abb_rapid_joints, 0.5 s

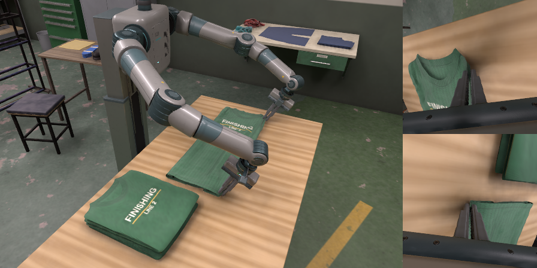R joints 78 48 -106 61 -76 88 -70, 570 -485 25, -43 7 -90, -89 15 44, 5. L joints 79 6 -110 37 -70 92 -70, 668 132 24, -44 7 -90, 89 -15 -44, 6. Torso joints 761. Base. Camera 720 -1303 872, -23 79 -57, 96 29 1
T_ROB_R: MoveAbsJ [78.1,48.1,-105.8,61.1,-75.5,88.5,-70.0], vmax, fine, tool0;
T_ROB_R: g_MoveTo 5.1;
T_ROB_L: MoveAbsJ [78.6,5.6,-110.4,36.6,-69.8,92.2,-69.9], vmax, fine, tool0;
T_ROB_L: g_MoveTo 6.4;
Set_torso [761.2];
Set_base [0.0,0.0,0.0];

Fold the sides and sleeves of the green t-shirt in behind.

T_ROB_R: MoveAbsJ [78.4,48.8,-105.7,62.1,-76.2,87.2,-69.7], vmax, fine, tool0;
T_ROB_R: g_MoveTo 20.1;
T_ROB_L: MoveAbsJ [79.2,6.5,-110.5,39.0,-70.4,90.6,-68.6], vmax, fine, tool0;
T_ROB_L: g_MoveTo 20.4;
